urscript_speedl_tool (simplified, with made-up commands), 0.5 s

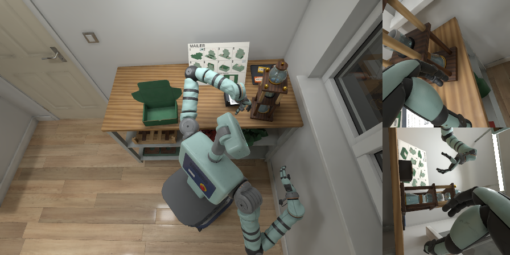R 450 1093 276, 36 37 86, -53 -67 51, 54, tips 13 6 105, 18 72 105, 3 73 105. L 225 948 598, -20 97 -14, -88 -23 -40, 70, tips 13 2 105, 18 -80 106, 3 -80 105. Base. Camera 2001, -7 88 47, 100 8 0

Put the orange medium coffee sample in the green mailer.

right: speedl(in_tool([0.000, 0.000, 0.000, 0.00, 0.00, 0.00]), a=5)
right: rq_move(83)
right: set_thumb([0.000, 0.000, 0.000])
right: set_index([0.000, 0.000, 0.000])
right: set_middle([0.000, 0.000, 0.000])
left: speedl(in_tool([-0.170, -0.116, -0.065, 0.00, 0.50, -0.72]), a=5)
left: rq_move(35)
left: set_thumb([0.000, 0.000, 0.000])
left: set_index([0.000, 0.000, 0.000])
left: set_middle([0.000, 0.000, 0.000])
set_base([0.000, 0.000, 0.000])
